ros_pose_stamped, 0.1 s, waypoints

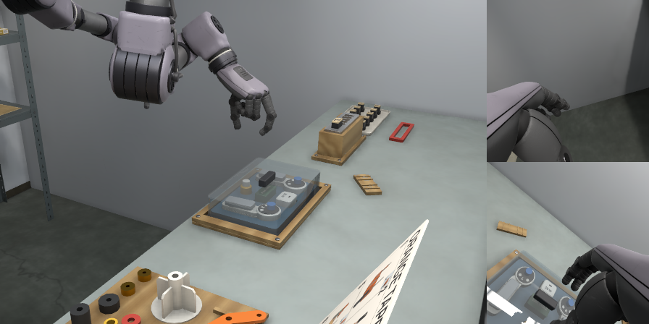R 265 -342 188, -2 -1 -100, -39 -92 2, 50, tips 15 14 124, 23 79 126, 5 80 126, -11 40 66, -27 38 59. L 622 -32 134, 0 0 -100, -100 0 0, 96, tips 15 12 123, 26 -105 124, 5 -106 125, -16 -106 122, -40 -102 103. Base. Camera -814 -395 569, 92 6 -40, 7 -100 1
right_pose: {position: {x: 0.2649, y: -0.3424, z: 0.1877}, orientation: {x: 0.980, y: -0.199, z: -0.011, w: 0.007}}
right_gripper: {position: 0.0504}
right_thumb: {thumb_x: 0.0151, thumb_y: 0.0143, thumb_z: 0.1243}
right_index: {index_x: 0.0234, index_y: 0.0794, index_z: 0.1255}
right_middle: {middle_x: 0.0050, middle_y: 0.0800, middle_z: 0.1257}
right_ring: {ring_x: -0.0113, ring_y: 0.0404, ring_z: 0.0656}
right_little: {little_x: -0.0270, little_y: 0.0376, little_z: 0.0594}
left_pose: {position: {x: 0.6220, y: -0.0324, z: 0.1339}, orientation: {x: -0.707, y: 0.707, z: 0.000, w: 0.000}}
left_gripper: {position: 0.0960}
left_thumb: {thumb_x: 0.0150, thumb_y: 0.0120, thumb_z: 0.1231}
left_index: {index_x: 0.0259, index_y: -0.1054, index_z: 0.1244}
left_middle: {middle_x: 0.0050, middle_y: -0.1062, middle_z: 0.1253}
left_ring: {ring_x: -0.0161, ring_y: -0.1063, ring_z: 0.1217}
left_little: {little_x: -0.0397, little_y: -0.1020, little_z: 0.1032}
base: {forward: 0.0000, left: 0.0000, turn_left: 0.000}

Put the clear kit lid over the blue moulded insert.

right_pose: {position: {x: 0.2662, y: -0.3384, z: 0.1873}, orientation: {x: 0.980, y: -0.199, z: -0.009, w: 0.007}}
right_gripper: {position: 0.0595}
right_thumb: {thumb_x: 0.0149, thumb_y: 0.0090, thumb_z: 0.1242}
right_index: {index_x: 0.0238, index_y: 0.0837, index_z: 0.1255}
right_middle: {middle_x: 0.0050, middle_y: 0.0837, middle_z: 0.1256}
right_ring: {ring_x: -0.0116, ring_y: 0.0407, ring_z: 0.0652}
right_little: {little_x: -0.0273, little_y: 0.0375, little_z: 0.0595}
left_pose: {position: {x: 0.6218, y: -0.0328, z: 0.1339}, orientation: {x: -0.707, y: 0.707, z: 0.000, w: 0.000}}
